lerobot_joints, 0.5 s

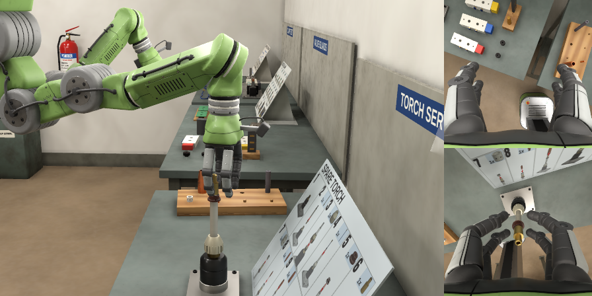R joints 39 18 79 13 124 143 -152, 483 -518 1019, 0 1 -100, -54 -84 0, 30, tips 18 -23 147, 18 23 146, -18 22 147, -18 -23 147. L joints 13 -22 92 66 61 -141 135, 535 273 1096, 46 0 -89, 0 -100 0, 126, tips 18 74 147, 18 -74 147, -18 -74 147, -18 74 147. Torso joints 715. Base. Camera 177 -1447 1363, 30 92 -26, 95 -31 1
{"right_j1.pos": 38.7, "right_j2.pos": 18.2, "right_j3.pos": 79.2, "right_j4.pos": 13.0, "right_j5.pos": 123.9, "right_j6.pos": 143.3, "right_j7.pos": -152.4, "right_grip.pos": 24, "right_thumb_x.pos": 18.4, "right_thumb_y.pos": -23.1, "right_thumb_z.pos": 146.7, "right_index_x.pos": 18.4, "right_index_y.pos": 23.1, "right_index_z.pos": 146.5, "right_middle_x.pos": -18.4, "right_middle_y.pos": 22.4, "right_middle_z.pos": 146.8, "right_ring_x.pos": -18.4, "right_ring_y.pos": -22.6, "right_ring_z.pos": 146.6, "left_j1.pos": 12.8, "left_j2.pos": -21.6, "left_j3.pos": 92.3, "left_j4.pos": 65.6, "left_j5.pos": 60.8, "left_j6.pos": -140.8, "left_j7.pos": 135.0, "left_grip.pos": 100, "left_thumb_x.pos": 18.4, "left_thumb_y.pos": 74.0, "left_thumb_z.pos": 146.6, "left_index_x.pos": 18.4, "left_index_y.pos": -74.0, "left_index_z.pos": 146.6, "left_middle_x.pos": -18.4, "left_middle_y.pos": -74.1, "left_middle_z.pos": 146.6, "left_ring_x.pos": -18.4, "left_ring_y.pos": 74.0, "left_ring_z.pos": 146.6, "t1.pos": 715.4, "forward.pos": 0.0, "left.pos": 0.0, "turn_left.pos": 0.0}

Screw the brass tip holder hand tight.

{"right_j1.pos": 38.8, "right_j2.pos": 18.2, "right_j3.pos": 79.3, "right_j4.pos": 13.1, "right_j5.pos": 123.9, "right_j6.pos": 143.3, "right_j7.pos": -152.2, "right_grip.pos": 18, "right_thumb_x.pos": 18.4, "right_thumb_y.pos": -19.1, "right_thumb_z.pos": 146.7, "right_index_x.pos": 18.4, "right_index_y.pos": 19.1, "right_index_z.pos": 146.5, "right_middle_x.pos": -18.4, "right_middle_y.pos": -0.4, "right_middle_z.pos": 140.0, "right_ring_x.pos": -18.4, "right_ring_y.pos": -0.3, "right_ring_z.pos": 140.6, "left_j1.pos": 12.8, "left_j2.pos": -21.6, "left_j3.pos": 92.3, "left_j4.pos": 65.6, "left_j5.pos": 60.8, "left_j6.pos": -140.8, "left_j7.pos": 135.0, "left_grip.pos": 100, "left_thumb_x.pos": 18.4, "left_thumb_y.pos": 74.0, "left_thumb_z.pos": 146.6, "left_index_x.pos": 18.4, "left_index_y.pos": -74.1, "left_index_z.pos": 146.5, "left_middle_x.pos": -18.4, "left_middle_y.pos": -74.1, "left_middle_z.pos": 146.5, "left_ring_x.pos": -18.4, "left_ring_y.pos": 74.1, "left_ring_z.pos": 146.5, "t1.pos": 715.4, "forward.pos": -0.1, "left.pos": 0.1, "turn_left.pos": 0.0}
